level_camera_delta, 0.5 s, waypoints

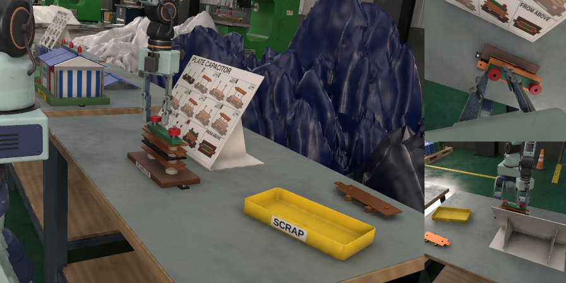R -126 320 1260, 0 100 0, 93 0 -38, 43. Base. Camera 457, 3 29 96, 100 -9 0

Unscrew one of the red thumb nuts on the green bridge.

R500500500500499500458 B500500500
